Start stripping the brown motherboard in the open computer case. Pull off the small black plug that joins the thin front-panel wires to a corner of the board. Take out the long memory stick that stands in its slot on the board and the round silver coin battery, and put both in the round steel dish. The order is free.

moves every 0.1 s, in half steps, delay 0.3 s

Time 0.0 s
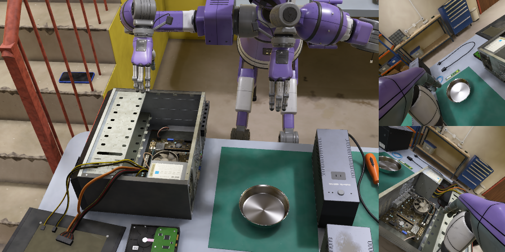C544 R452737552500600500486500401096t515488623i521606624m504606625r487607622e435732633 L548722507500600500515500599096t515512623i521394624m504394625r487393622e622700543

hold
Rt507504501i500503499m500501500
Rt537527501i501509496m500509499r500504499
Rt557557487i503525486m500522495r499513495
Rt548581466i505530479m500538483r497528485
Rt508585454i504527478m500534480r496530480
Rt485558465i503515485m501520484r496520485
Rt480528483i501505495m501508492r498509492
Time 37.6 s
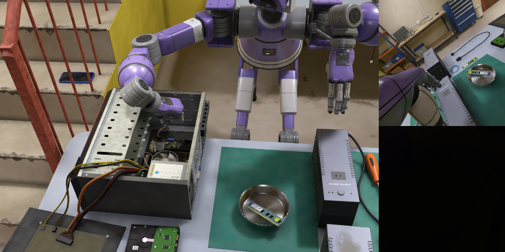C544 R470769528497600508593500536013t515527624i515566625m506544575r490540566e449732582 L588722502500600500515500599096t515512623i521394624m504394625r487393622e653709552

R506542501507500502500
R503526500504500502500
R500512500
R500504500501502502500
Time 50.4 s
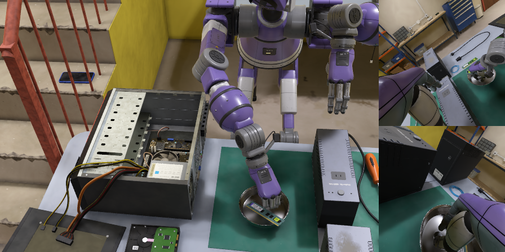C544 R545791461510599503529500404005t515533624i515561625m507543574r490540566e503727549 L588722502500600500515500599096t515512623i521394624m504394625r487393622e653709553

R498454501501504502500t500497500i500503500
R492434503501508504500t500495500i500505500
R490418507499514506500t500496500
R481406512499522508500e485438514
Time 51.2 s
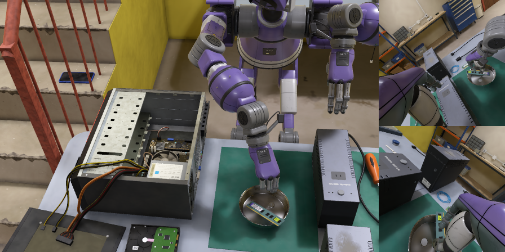C544 R541767463504600501514501401012t515528624i516566625m507543574r490540566e500711553 L588722502500600500515500599096t515512623i521394624m504394625r487393622e653709553

R456430531505536504500e481466517
R449442539506536501500e467472520
R441452545507538500500e463472524
R433464554506536498500e448474530
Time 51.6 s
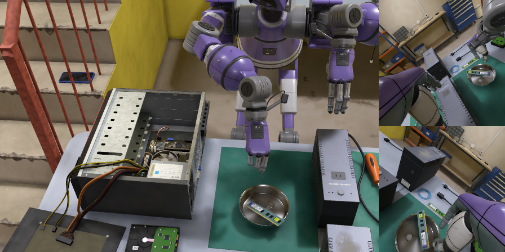C544 R534752468501600502492502400012t515528624i516566625m507543574r490540566e497704556 L588722502500600500515500599096t515512623i521394624m504394625r487393622e653709553

R425474563506536498500e432490532
R420484569506534498500e419512532
R416490572504536499500e418526531
R416492575504536499500e422522537
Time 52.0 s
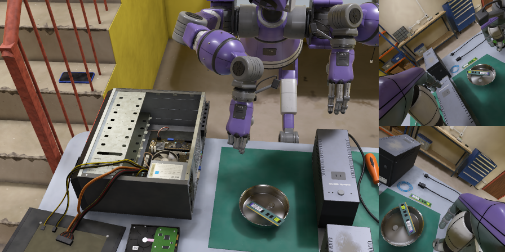C544 R520742480503600505463506407012t515528624i516566625m507543574r490540566e484698563 L588722502500600500515500599096t515512623i521394624m504394625r487393622e653709553

R415492576506534498500e430512544
R413492577506534498500
R413494574504536499500
R420500569504536499500
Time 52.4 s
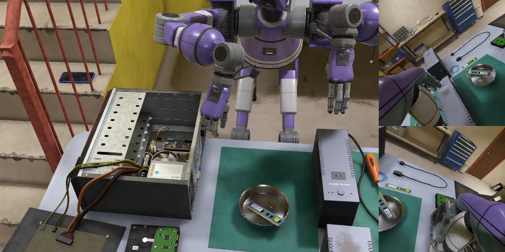C544 R503739495506600506441508419012t515528624i516566625m507543574r490540566e468702571 L588722502500600500515500599096t515512623i521394624m504394625r487393622e653709553

R425504563504536499500
R433510557504536499500e465504542
R438516550504538499500
R443520547503538500500
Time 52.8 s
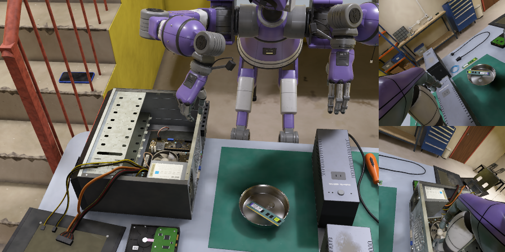C544 R488738508508600505425509435012t515528624i516566625m507543574r490540566e459703579 L588722502500600500515500599096t515512623i521394624m504394625r487393622e653709553

R445524543503538500500
R446526541503538500500
R448530540501538502500
R455540540500538503500
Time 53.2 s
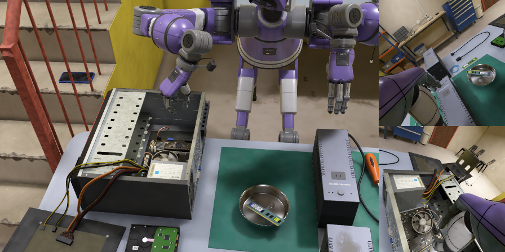C544 R474742519510599504409510460012t515528624i516566625m507543574r490540566e451705589 L588722502500600500515500599096t515512623i521394624m504394625r487393622e653709553

R459554539500538503500e481522522
R465572537502536506500e483524518
R472584532502532509500e487526510
R478592530500528510500e489528506
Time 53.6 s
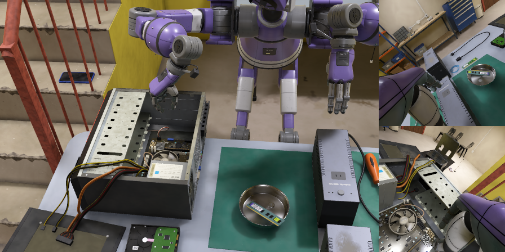C544 R466748526509600501402509483012t515528624i516566625m507543574r490540566e447709593 L588722502500600500515500599096t515512623i521394624m504394625r487393622e653709553

R480590526499522511500e493528500
R484580522501516512500e494522499
R487562515502510509500
R492542509500504507500
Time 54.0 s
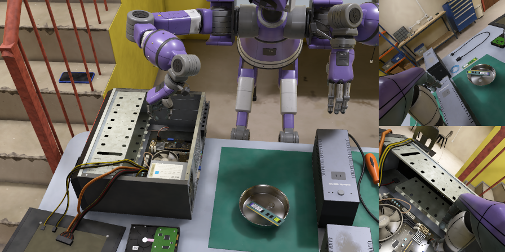C544 R460766533504600500400504505012t515528624i516566625m507543574r490540566e444714595 L588722502500600500515500599096t515512623i521394624m504394625r487393622e653709553

R493528508
R496514505
hold
hold
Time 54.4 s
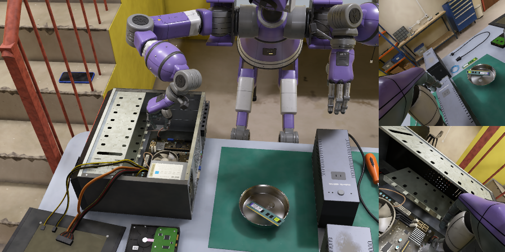C544 R457778536497600500401497511012t515528624i516566625m507543574r490540566e443719595 L588722502500600500515500599096t515512623i521394624m504394625r487393622e653709553

R502500499
R500502500500502500500
R500504500501502502500
R498510501501502504500
R497518502501502504500
R494524505499504506500t500501500i499499500
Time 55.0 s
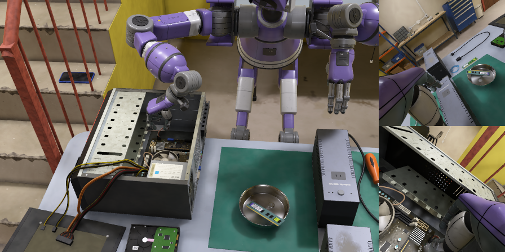C544 R457779536497600500401497511012t515528624i516566625m507543574r490540566e443719595 L588722502500600500515500599096t515512623i521394624m504394625r487393622e653709553

R494530505499504506500t500505499i500495499m500500499r500500499
R494534505500504507500t500501500i500499500m499500500r499500500
R494534502m500500501r500500501
R496532501501502502500m500500501r500500501
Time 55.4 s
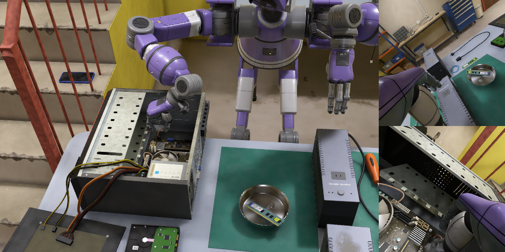C544 R456783537494600501401493513011t515529624i515565625m507543574r490540566e443721594 L588722502500600500515500599096t515512623i521394624m504394625r487393622e653709553

R498526501
R500520500
R500512500
R500508500
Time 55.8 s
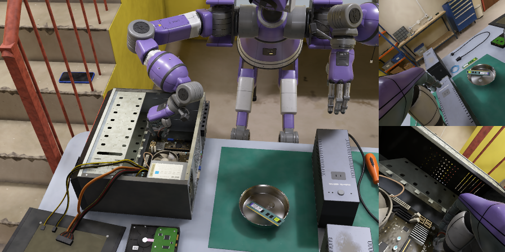C544 R455790538491600502402491515010t515529624i515565625m506543574r490540567e444724592 L588722502500600500515500599096t515512623i521394624m504394625r487393622e653709553

hold
hold
Rt500502500i500497500
Rt500505500i500495500
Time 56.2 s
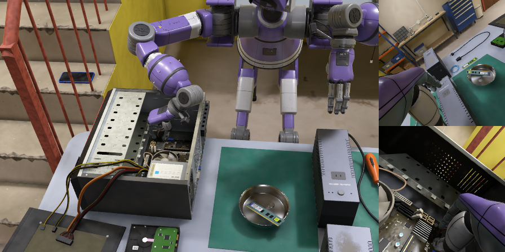C544 R455792538491600502402491515010t515529624i515565625m506543574r490540567e444725592 L588722502500600500515500599096t515512623i521394624m504394625r487393622e653709553

Ri500495500
Rt500504500i500495500
Rt500504500i500500499
Rt500502500i500500499
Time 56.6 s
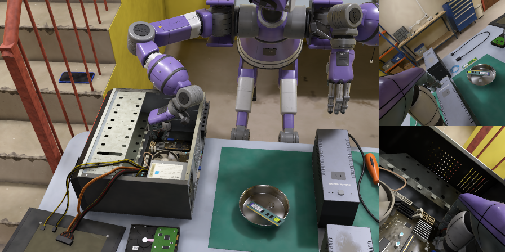C544 R455792538491600502402491515004t515533624i515561626m506543574r490540567e444725592 L588722502500600500515500599096t515512623i521394624m504394625r487393622e653709553

Rt500504499i501493498r500500499
Rt501508497i502488497m500500497r500500497
Rt501510496i502486496
Rm500500497r500500497
Rm500500497r500500497
Rm500500497r500500497
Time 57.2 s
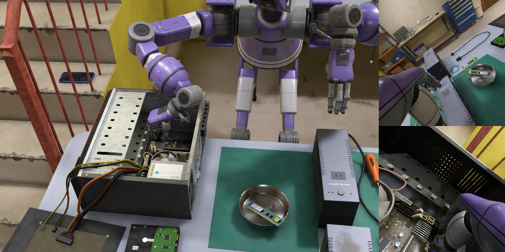C544 R455792538491600502402491515001t515535624i516559625m506543571r490540564e444725592 L588722502500600500515500599096t515512623i521394624m504394625r487393622e653709553

Rm500500497r500500497
hold
Rm500500497r500501497
hold
R500498500m500500497r500501498
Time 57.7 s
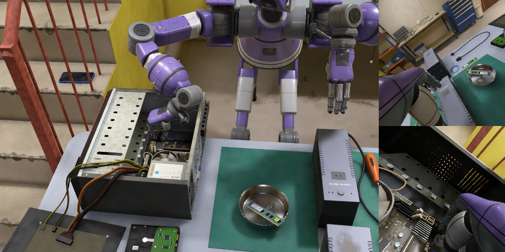C544 R455792538491600502402491515001t515535624i516559625m507544568r490540560e444725592 L588722502500600500515500599096t515512623i521394624m504394625r487393622e653709553

R500496500
R500492500m500501498r500501499
R500490500497500500500
R500488500
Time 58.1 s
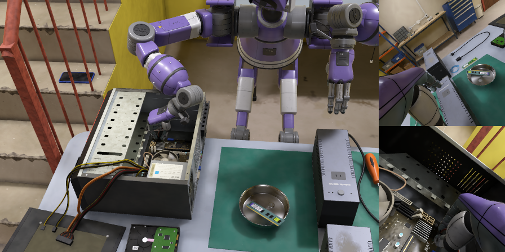C544 R455792538491600502402491515002t515535624i516559625m507544564r490542557e444725592 L588722502500600500515500599096t515512623i521394624m504394625r487393622e653709553

R500488500500500500500e502488499
R500488500
R500488500502500499500
R501494502504500495500
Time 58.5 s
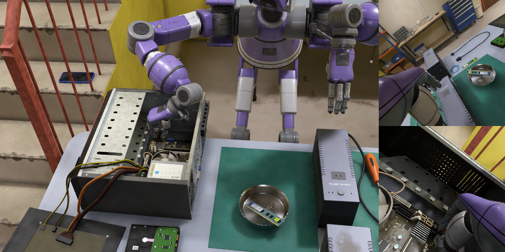C544 R455790538491600501402491515002t515534624i516558625m507545563r490542556e444723593 L588722502500600500515500599096t515512623i521394624m504394625r487393622e653709553

R502496503508500491500
R505498506513502485500
R506500511515502481500
R507506512515502481500
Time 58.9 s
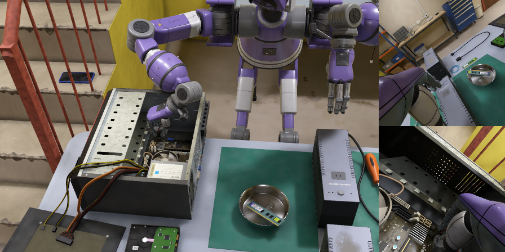C544 R455788538494600503401493515002t515534624i516558625m507545563r490542556e444722593 L588722502500600500515500599096t515512623i521394624m504394625r487393622e653709553

R507512512513500485500
R507518510510500490500
R506522508
R504520505
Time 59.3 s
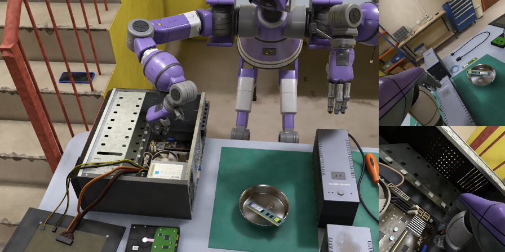C544 R457789541507599514401505516002t515534624i516558625m507545563r490542556e443723593 L588722502500600500515500599096t515512623i521394624m504394625r487393622e653709553

R502516503
R501512502
R500508500t501506498i501493498
Rt500501500i500499500
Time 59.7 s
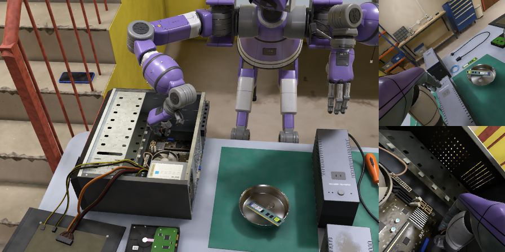C544 R458793542509598516402506516002t515534624i516558625m507545563r490542556e443724593 L588722502500600500515500599096t515512623i521394624m504394625r487393622e653709553

R500502500t500499500i500501500
Rt500499500i500501500
Rt500498500i500502500
Rt500498500i499503500
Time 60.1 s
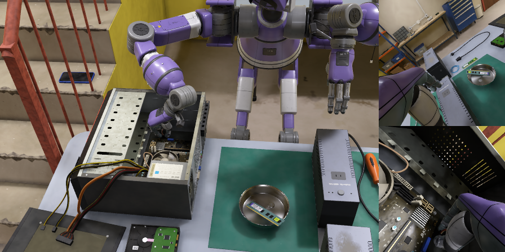C544 R458794542509598516402506516004t515533624i516560626m507545563r490542556e443725593 L588722502500600500515500599096t515512623i521394624m504394625r487393622e653709553

hold
Ri499502500m500499504r500499504
Ri500502500m500500505r500498506
Rt501499500m500497505r500498506
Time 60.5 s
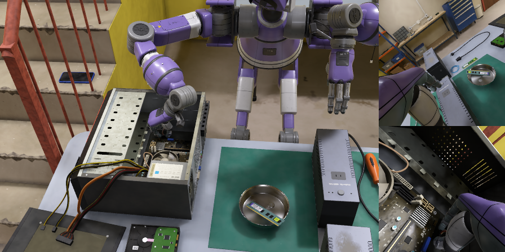C544 R458794542509598516401506516008t515531624i515562626m507545563r490542556e443725593 L588722502500600500515500599096t515512623i521394624m504394625r487393622e653709553

Rm499500506r500499505
Rt500499500m499500505
Rr500500502
Rm500500502
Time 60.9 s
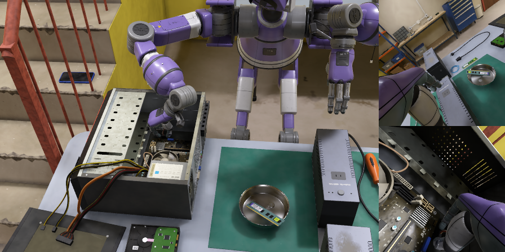C544 R458794542509598516402506516008t515530624i515564626m507543569r490540563e443725593 L588722502500600500515500599096t515512623i521394624m504394625r487393622e653709553

Rr500500501
R500496500
R500490500
R500480497499500498500
R502468496498498497500
R504458492493492498500
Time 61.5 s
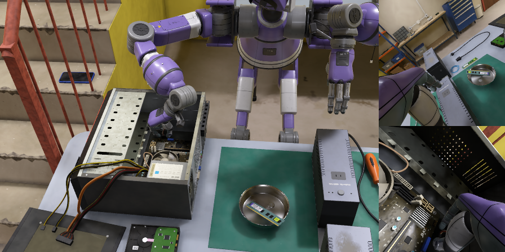C544 R458794542509598516402506516009t515530624i515565626m506543574r490540566e443725593 L588722502500600500515500599096t515512623i521394624m504394625r487393622e653709553

R506452485489484496500e495480519
R508452481488478494500e495480519
R513456480487472490500
R517466482489470489500
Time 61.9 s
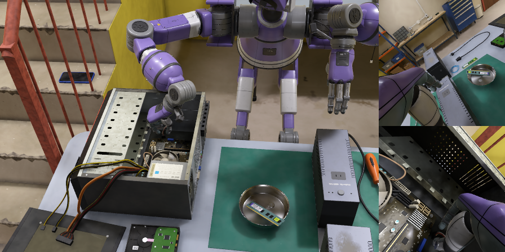C544 R458787541510599513401508512009t515530624i515565626m506543574r490540566e442722596 L588722502500600500515500599096t515512623i521394624m504394625r487393622e653709553

R518472484492468486500
R518476484493468485500
R516480485496470485500
R515484486497474487500
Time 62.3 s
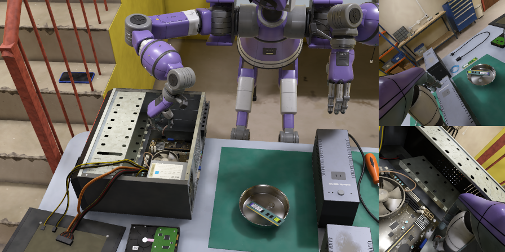C544 R461778536515599507402516491009t515530624i515565626m506543574r490540566e441720600 L588722502500600500515500599096t515512623i521394624m504394625r487393622e653709553

R510488490498482491500
R508492494498488494500
hold
hold
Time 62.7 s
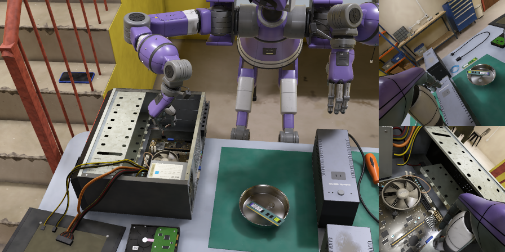C544 R465775534522597508407524473009t515530624i515565626m506543574r490540566e440720602 L588722502500600500515500599096t515512623i521394624m504394625r487393622e653709553

hold
Rt502500500i500502500m500500501
Rt522507499i499518501m500501512r500500504
Rt543527488i502548494m498520541r499504526
Rt546546473i506563481m496569548r496539552
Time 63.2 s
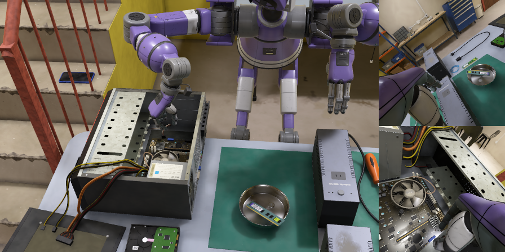C544 R466774533524597509409526468009t515530624i515565626m506543574r490540566e440720603 L588722502500600500515500599096t515512623i521394624m504394625r487393622e653709553

Rt526556460i510552475m497601516r493591535
Rt499548461i509527481m501581488r494594503
Rt488529476i505510491
Rt490511492m502509493
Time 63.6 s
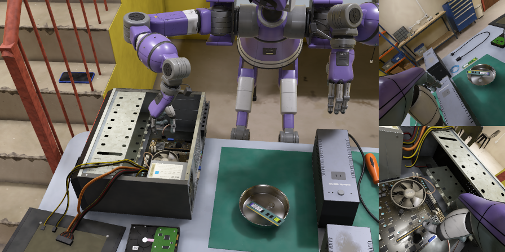C544 R466774533524597509409526468020t559554613i517612620m504567619r489547599e440720603 L588722502500600500515500599096t515512623i521394624m504394625r487393622e653709553

Rt495500504i502495505m500485510r500498502
Rt494490512i502484513m500430516r502462518
Rt487484516i503478516m501398481r506413503
Rt479482512i501478513m501419446r507408457
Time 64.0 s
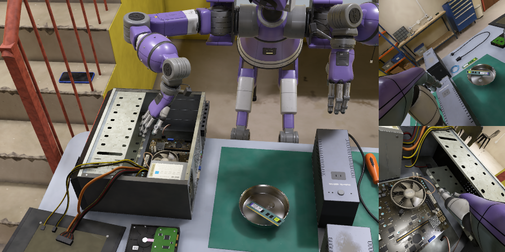C544 R466774533524597509409526468027t559602575i526639601m505647608r483640602e440720603 L588722502500600500515500599096t515512623i521394624m504394625r487393622e653709553

Rt481486507m501466448r504444442
Rt488495500i500493503
Rt496497501m500500493
Rt500497502m500501494r500501494
